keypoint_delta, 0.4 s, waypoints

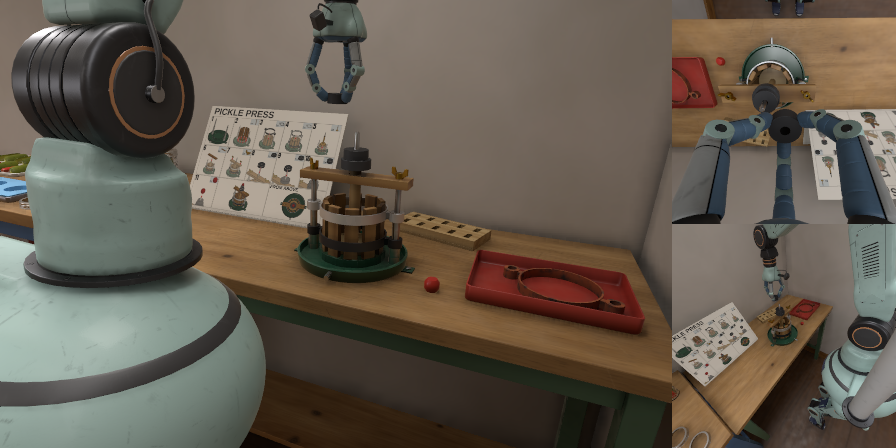R 6 38 849, 0 100 0, -59 0 81, 30, tips 0 -23 146, 21 13 146, -19 11 147. Base. Camera 366, 1 32 95, 100 -2 0

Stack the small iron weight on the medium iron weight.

R535532490492500514509500489t500511495i484492493m516491492 B500500500
